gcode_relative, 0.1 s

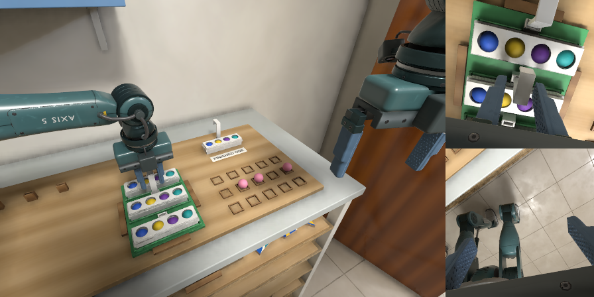R 323 -258 256, 0 0 -100, 0 -100 0, 110. L 513 116 82, 10 3 -99, 34 -94 0, 32. Base. Camera 116 -10 451, 81 -10 -58, -12 -99 0

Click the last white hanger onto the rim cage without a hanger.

T2 G91 G1 X0.1 Y1.0 Z9.0
